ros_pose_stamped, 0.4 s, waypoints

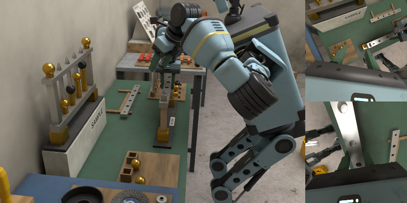R 376 34 192, 0 0 -100, 100 1 0, 36. L 381 339 396, 41 -29 -86, -57 -82 0, 56. Base. Camera 264 1279 718, 13 -89 -44, -99 -15 0
right_pose: {position: {x: 0.3764, y: 0.0338, z: 0.1919}, orientation: {x: 0.703, y: 0.711, z: -0.001, w: 0.002}}
right_gripper: {position: 0.0358}
left_pose: {position: {x: 0.3807, y: 0.3387, z: 0.3962}, orientation: {x: 0.922, y: -0.287, z: 0.248, w: 0.080}}
left_gripper: {position: 0.0560}
base: {forward: 0.0000, left: 0.0000, turn_left: 0.000}

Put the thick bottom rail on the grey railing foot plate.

right_pose: {position: {x: 0.3773, y: 0.0337, z: 0.1293}, orientation: {x: 0.703, y: 0.711, z: 0.002, w: 0.001}}
right_gripper: {position: 0.0000}
left_pose: {position: {x: 0.3805, y: 0.3389, z: 0.3957}, orientation: {x: 0.922, y: -0.287, z: 0.247, w: 0.079}}
base: {forward: -0.0001, left: 0.0001, turn_left: 0.000}
